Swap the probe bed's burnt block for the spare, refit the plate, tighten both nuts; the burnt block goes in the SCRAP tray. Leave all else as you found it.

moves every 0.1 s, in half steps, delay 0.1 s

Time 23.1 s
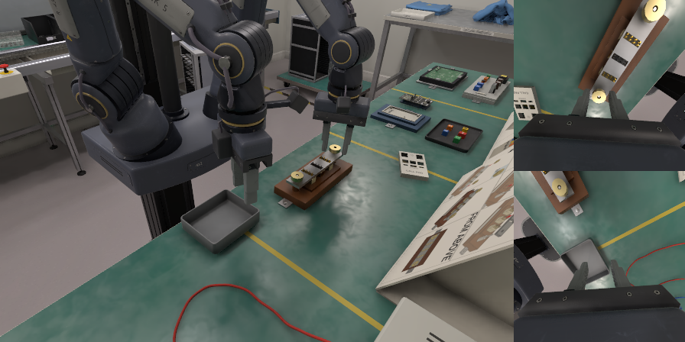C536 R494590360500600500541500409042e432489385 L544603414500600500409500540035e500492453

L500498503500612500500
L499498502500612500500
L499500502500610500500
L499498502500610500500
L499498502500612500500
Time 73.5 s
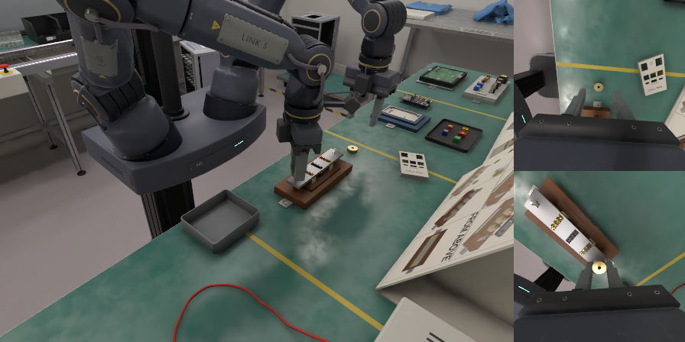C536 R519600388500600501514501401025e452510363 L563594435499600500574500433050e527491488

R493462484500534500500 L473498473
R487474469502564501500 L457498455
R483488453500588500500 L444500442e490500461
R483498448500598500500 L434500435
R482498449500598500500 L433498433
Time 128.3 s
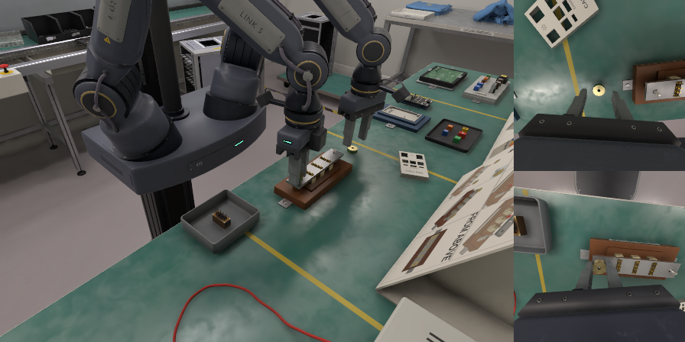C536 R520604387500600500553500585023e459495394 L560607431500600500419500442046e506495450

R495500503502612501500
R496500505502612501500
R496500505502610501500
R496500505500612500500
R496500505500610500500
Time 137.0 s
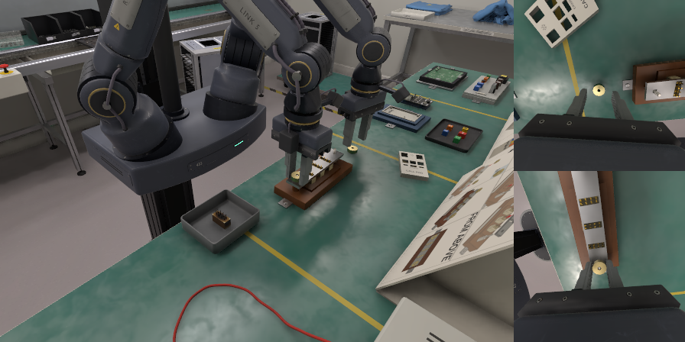C536 R519604387500600500570500428025e465495414 L560607432500600500419500442046e506495450

hold
hold
hold
R497498500500498500518
hold
hold
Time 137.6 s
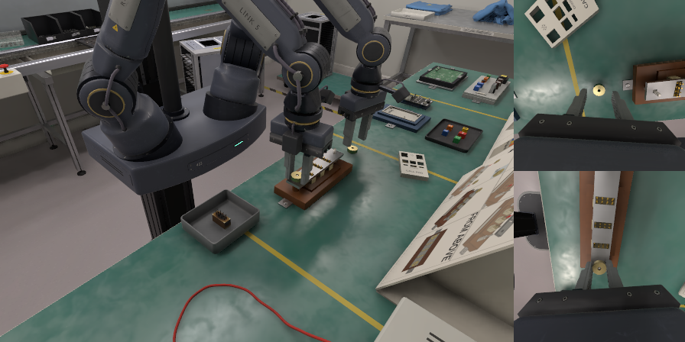C536 R520604387500600500584500445025e464494411 L560607432500600500419500442046e506495450

hold
hold
hold
L499504502500500500497
R498492499 L497512503500500500497
R498486499499500502500 L497522503
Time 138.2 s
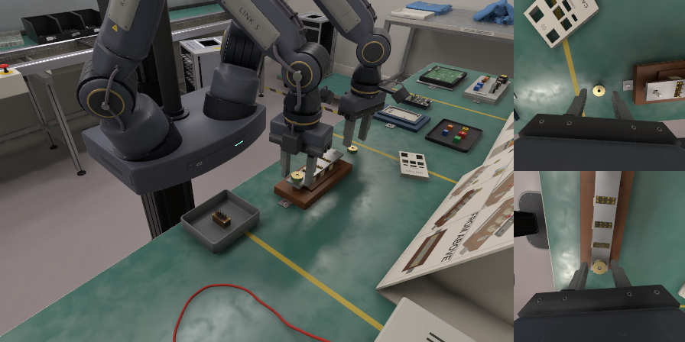C536 R519604387500600500584500446043e464494411 L560608432500600500419500442046e506495450

R499480502 L499530502
R499478502 L499528502
R499474502 L499518502
R497476500 L497508500
hold
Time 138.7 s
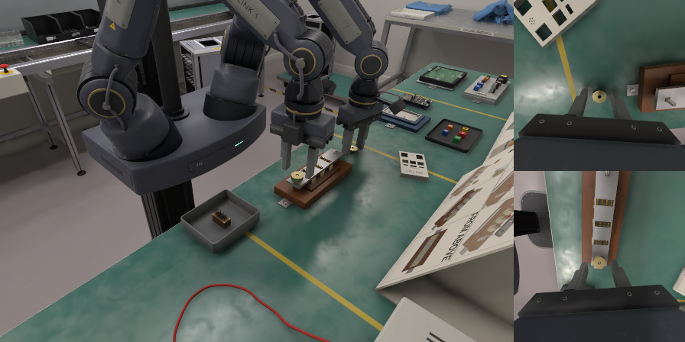C536 R519598387500600500584500446043e462493411 L560615432500600500419500442043e509498447

L499500502
L499500502500500500472
hold
hold
hold
hold
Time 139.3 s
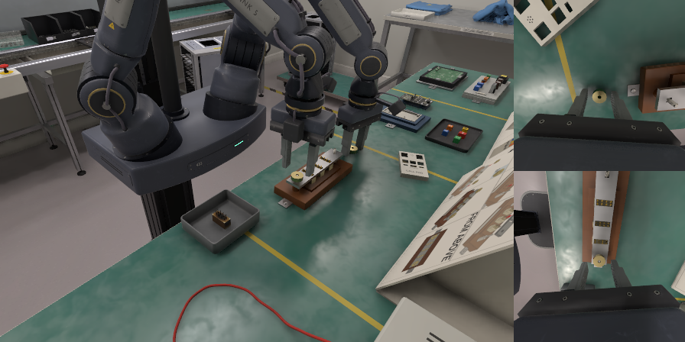C536 R519598387500600500584500446043e461492411 L560615432500600500419500442043e510498447

hold
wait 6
L498498499
hold
hold
L497498500
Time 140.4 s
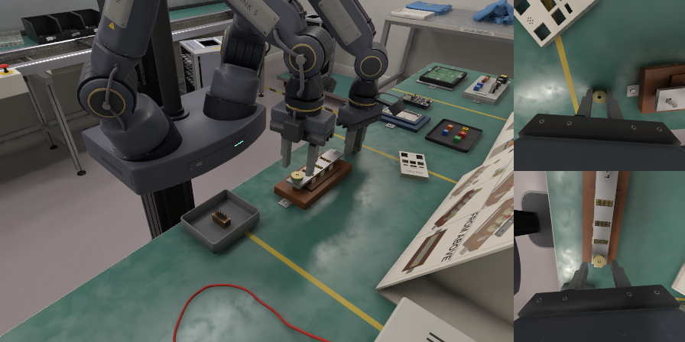C536 R519598387500600500584500446043e461492411 L560615432500600500419500442023e510498447

hold
R499496502 L499496502
R499482502 L499480502
R497464500 L497458500
R482444493 L496432499
R465436482 L491416495
R443450472 L470430471500496500500
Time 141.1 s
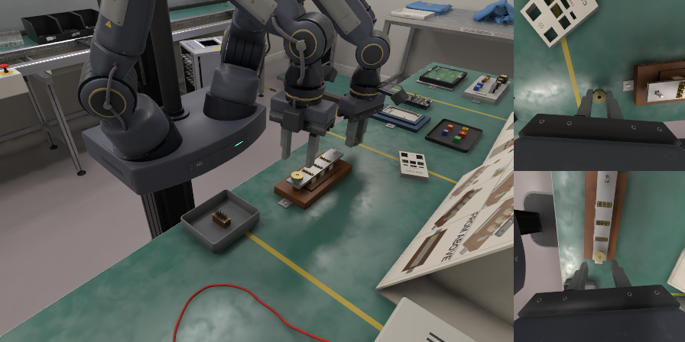C536 R518591386500600500584500446043e456490411 L560607432500600500419500442023e505495451

R424468460 L448454446500490500500
R414482454500500500500 L434482432501488498500
R414484454 L436498433500490500500e445514466
R418484458 L449510449500492500500e453522460
R425484463 L468516469500494500500e472520468
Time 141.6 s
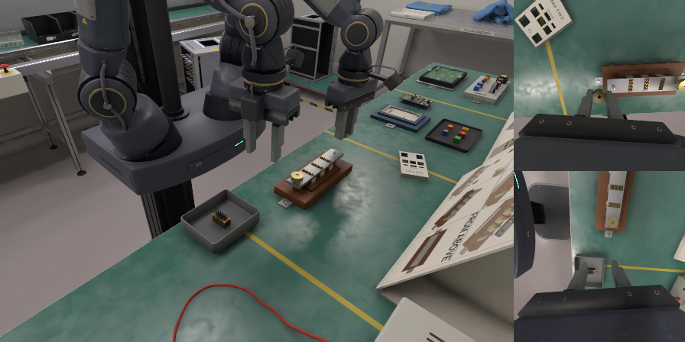C536 R499582376500600500584500446043e438484406 L548596418500600500423500436023e491493449

R441488471 L487514487e491512483
R461492482 L497506497e501504493
R481496492 Le501502498
hold
hold
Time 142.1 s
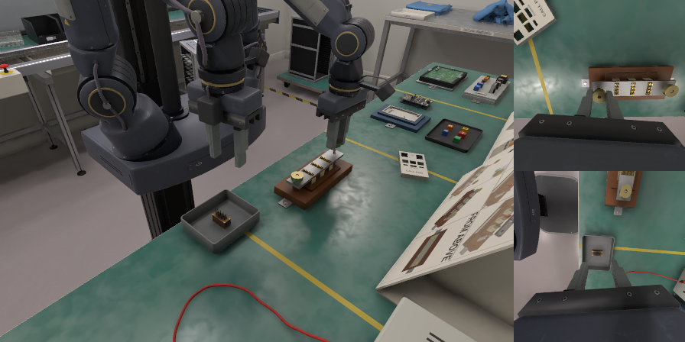C536 R486580369500600500584500446043e426483402 L544599414500600500425501434023e487496445

L499498502
hold
L500502503
L500506503499500502500
L500508503
L500508503
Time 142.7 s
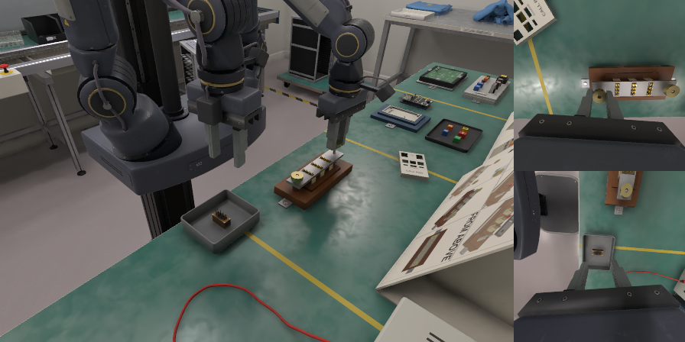C536 R486580369500600500584500446043e426483402 L544600414500600500425500434023e487496444

L497508503
L499506502
L499506502
L499508502
hold
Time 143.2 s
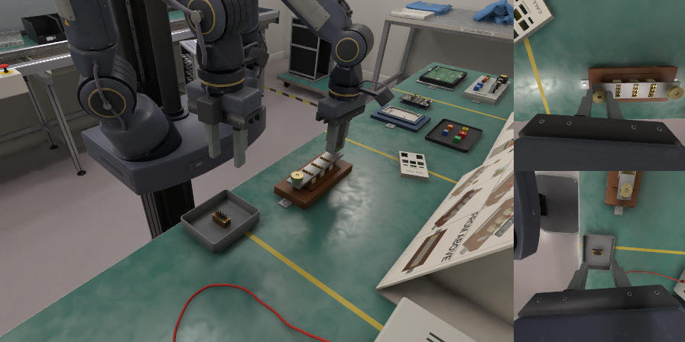C536 R486580369500600500584500446043e426483402 L544602414500600500425500434023e488497443

hold
L499498502
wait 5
L499498502500532500504
L499498502500566500500
L499498502500592500500
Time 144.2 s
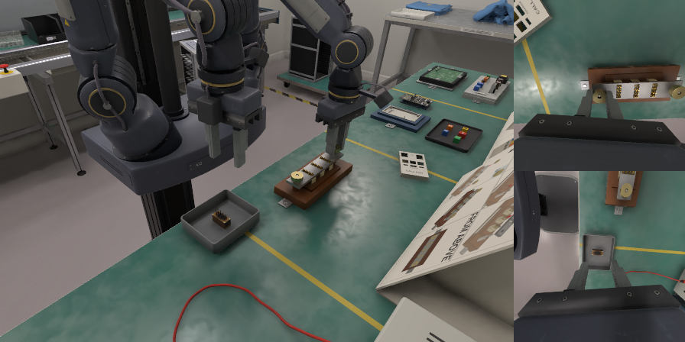C536 R486580369500600500584500446043e426483402 L544603414500600500423500436023e489497444

L499498502500606500500
L499498502498612499500
L499498502500612500500
L497498500500610500500
L497498500499612502500
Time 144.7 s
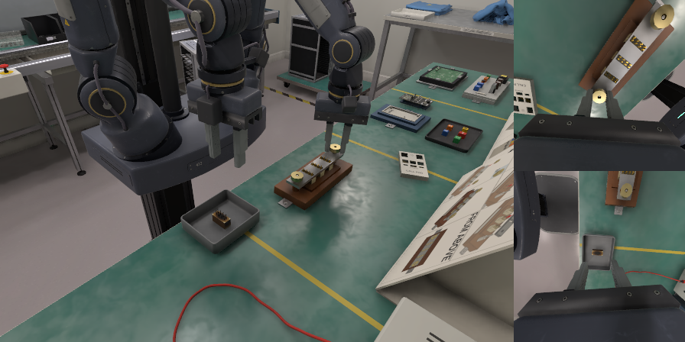C536 R486580369500600500584500446043e426483402 L544603414500600500405500531023e499492452

L497498500499610502500
L497498500499614502500
L497498500499612502500
L497498500500610500500
L497498500500612500500
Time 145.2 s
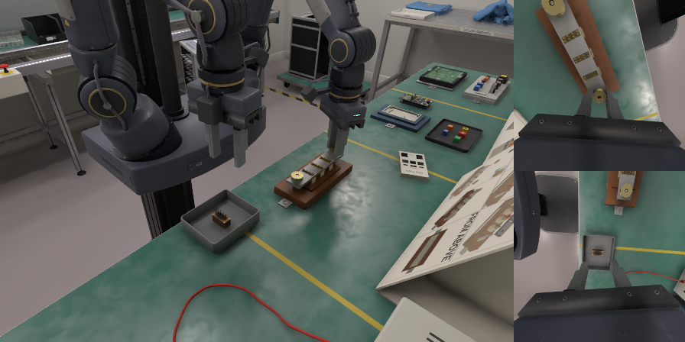C536 R486580369500600500584500446043e426483402 L544603414500600500478500598023e510491460

L496498502499610502500
L496500502500612500500
L497500503500612500500
L497500503500612500500
L497500503502612501500
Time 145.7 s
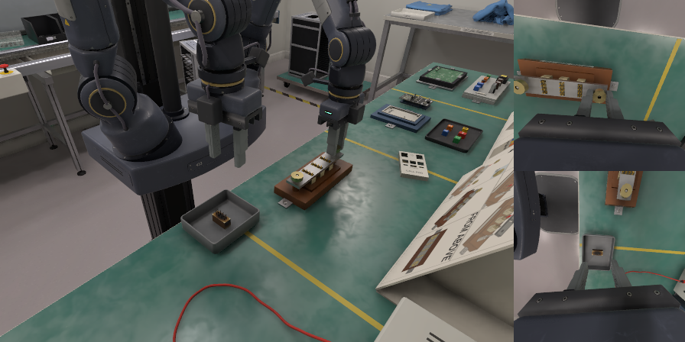C536 R486580369500600500584500446043e426483402 L544603414500600499573500568023e518492467

L497500503502612501500
L497500503500610500500
L497500503500612500500
L499500502500610500500
L499500502500612500500
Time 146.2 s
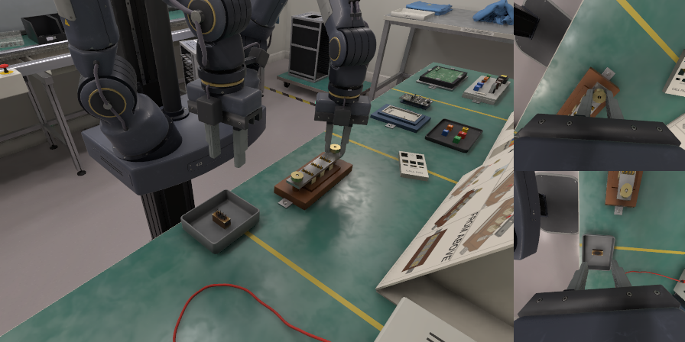C536 R486580369500600500584500446043e426483402 L544603414500600500596500472023e526494471

L499500502500610500500
L499500502500610500500
L499500502500612500500
L499500502500612500500
L499500502498614499500e518510509
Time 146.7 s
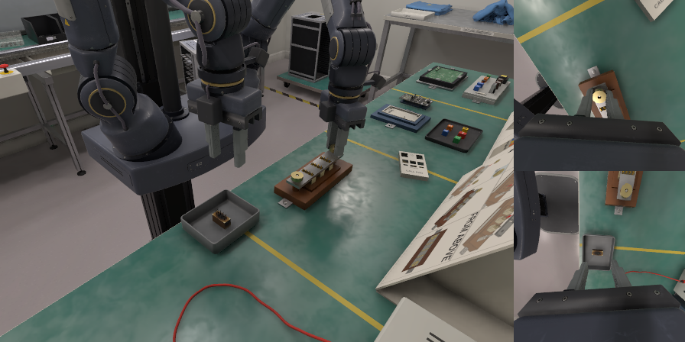C536 R486580369500600500584500446043e426483402 L544603414500600500525500403023e533497475

L499500502498612499500
L499500502500614500500
L499500502500612500500
L499500502498610499500
L499500502500596500500
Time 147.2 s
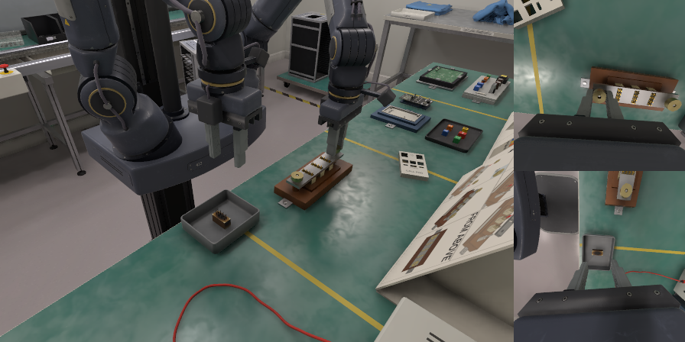C536 R486580369500600500584500446043e426483402 L544603414500600500429500430023e539500478

L499500502500582500512
L499500502500548500500
hold
hold
hold
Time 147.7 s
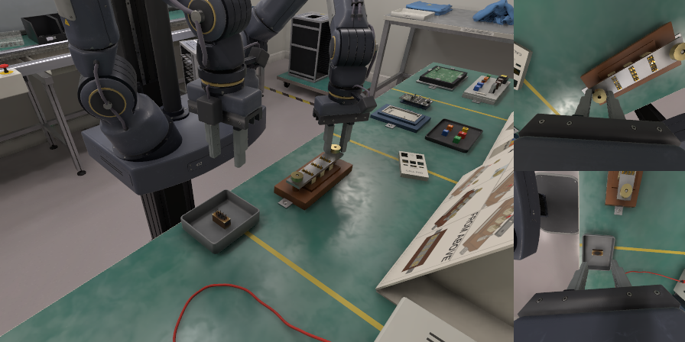C536 R486580369500600500584500446043e426483402 L544603414500600500402500481034e542503480

hold
L498498499500494500500
L498498499500468500500
L499498502500436500500
L499498502500410500500
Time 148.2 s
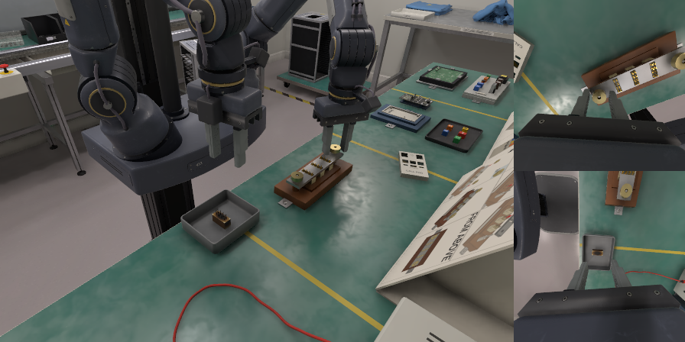C536 R486580369500600500584500446043e426483402 L544603414500600500406500465035e542502480

L499498502498394499500
L499498502498390499500
L499498502500386500500
L497500500500388500500
L499498502500388500500
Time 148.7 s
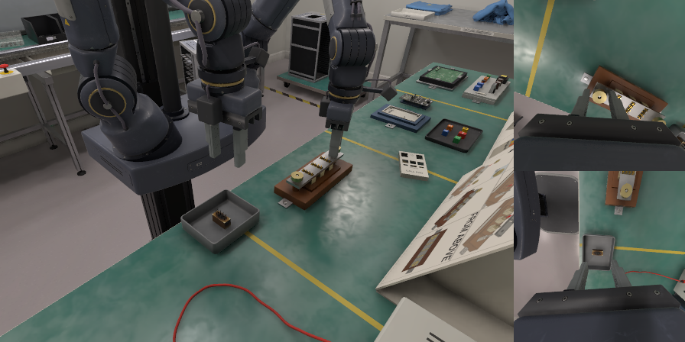C536 R486580369500600500584500446043e426483402 L544603414500600500477500403035e536499477

L499498502500388500500
L499498502500388500500
L499498502500390500500
L499498502500388500500
L497500500500388500500
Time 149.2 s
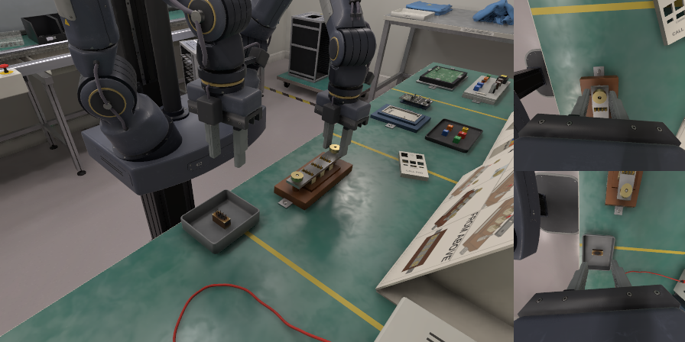C536 R486580369500600500584500446043e426483402 L544603414500600500572500430035e530495474

L499500502500388500500
L499498502500386500500e469490478
L499498502500386500500
L497498500500390500500
L499500502500390500500
